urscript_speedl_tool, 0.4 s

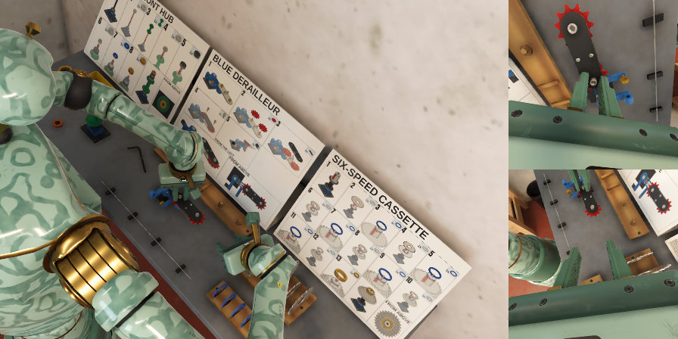R 106 1144 621, -37 71 60, 85 -1 52, 38. L -18 1242 805, -1 100 0, -98 -1 -20, 16. Base. Camera 1314, 12 80 59, 99 -14 0

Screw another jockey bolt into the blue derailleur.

speedl(in_tool([0.000, 0.000, 0.000, 0.00, 0.00, 0.00]), a=5) # right
rq_move(166) # right
speedl(in_tool([-0.002, 0.001, -0.002, 0.00, 0.01, 0.28]), a=5) # left
rq_move(255) # left
set_base([0.000, 0.000, 0.000])
